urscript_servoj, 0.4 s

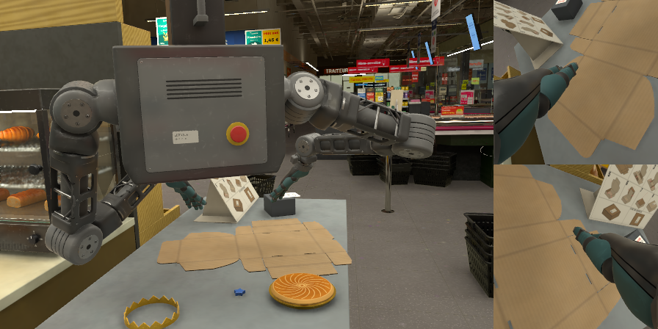R joints -26 70 7 125 60 -59 7, 387 -362 960, -18 -9 -98, 89 41 -20, 28, tips 56 104 74, 27 141 100, 5 153 102, -17 145 98. L joints 10 13 -43 125 10 -98 14, 369 16 967, -14 14 -98, -81 56 19, 30, tips 55 -104 75, 27 -143 97, 5 -154 102, -17 -145 97. Torso joints 454. Base. Camera -894 128 1344, 95 -24 -17, -25 -97 -4
servoj([-0.4583, 1.2225, 0.1301, 2.1853, 1.0559, -1.0327, 0.1173]) # right
rq_move(180) # right
set_thumb([0.056, 0.104, 0.074]) # right
set_index([0.027, 0.141, 0.100]) # right
set_middle([0.005, 0.153, 0.102]) # right
set_ring([-0.017, 0.145, 0.098]) # right
servoj([0.1829, 0.2267, -0.7430, 2.1759, 0.1793, -1.7045, 0.2370]) # left
rq_move(176) # left
set_thumb([0.055, -0.104, 0.075]) # left
set_index([0.027, -0.143, 0.097]) # left
set_middle([0.005, -0.154, 0.102]) # left
set_ring([-0.017, -0.145, 0.097]) # left
set_torso([0.454])
set_base([0.000, 0.000, 0.0000])

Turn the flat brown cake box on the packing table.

servoj([-0.3845, 1.2450, -0.0130, 2.0441, 1.1567, -0.9819, -0.1328]) # right
set_index([0.027, 0.143, 0.097]) # right
set_ring([-0.018, 0.144, 0.097]) # right
servoj([0.2246, 0.2259, -0.9668, 2.1018, 0.2461, -1.6551, 0.2186]) # left
set_middle([0.005, -0.154, 0.101]) # left
set_base([0.000, 0.000, -0.0001])
